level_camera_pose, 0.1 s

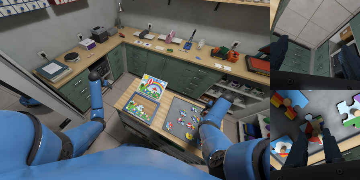R 644 773 323, 0 100 0, -65 0 76, 30. L -270 654 515, 4 94 34, -99 0 12, 94. Base. Camera 822, 0 81 59, 100 0 0
R661693331500600500435500576030 L433663379504594534401500512094 B500500500

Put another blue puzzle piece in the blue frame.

R661696331
